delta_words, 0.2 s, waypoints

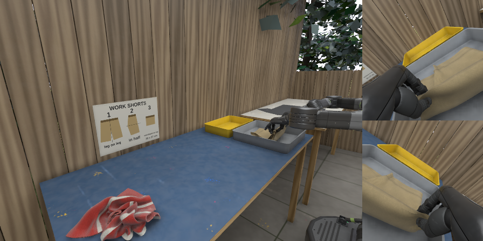R 755 398 1276, -29 95 13, -66 -29 69, 3, tips 13 37 123, 22 52 126, 4 58 124, -13 50 123, -27 49 109. L 606 398 1136, -12 95 30, 65 30 -70, 1, tips 19 -34 123, 21 -50 126, 5 -49 123, -13 -47 122, -28 -86 110. Base. Camera 491, -1 26 97, 100 3 0

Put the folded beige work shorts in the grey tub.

R right 1 down 5 near 2 tipaway 0 close 3t508535481i497473487m500492496r501497499 L right 2 down 5 near 2 tipaway 0 close 1t501467484i497523487m500507496r500500500l500500500 B500500500
